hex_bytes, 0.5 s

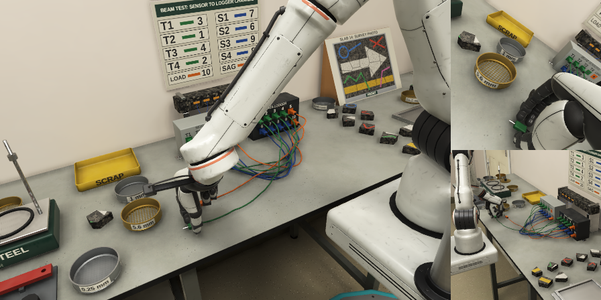R -124 517 575, -3 100 -1, -34 0 94, 19, tips 21 46 177, 34 86 178, 9 87 178, -14 57 94, -31 56 84. Base. Camera 539, -4 49 87, 100 9 0

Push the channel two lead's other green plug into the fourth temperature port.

80280180C800800800FFF7FC8548008007AF8007FF7BE7FE800800800800800800800800800
